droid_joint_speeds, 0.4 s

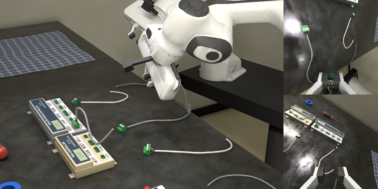R joints -5 -3 18 132 -115 18 -80, 629 -215 207, 86 -10 -50, 12 -91 39, 22. L joints -19 66 72 80 -37 51 -152, 717 -55 142, 1 -58 -82, -26 -79 55, 9. Camera 1433 773 598, -58 -70 -42, -76 65 -2

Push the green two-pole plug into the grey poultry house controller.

[0.23, 0.26, 0.20, -0.28, -0.28, 0.16, -0.30, 0.72, -0.59, 0.14, 0.34, 0.24, 0.54, 0.26, 0.35, 1.00]
